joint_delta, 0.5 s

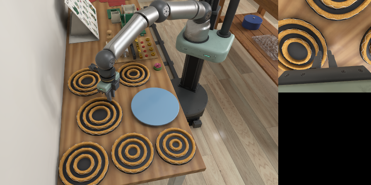R joints 22 65 22 42 -20 76 -98, 732 -179 861, 0 0 -100, -100 -1 0, 17. Torso joints 460. Camera 1236 255 1621, -58 -33 -75, -49 87 0

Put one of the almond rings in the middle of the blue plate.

R505503498514499483499500
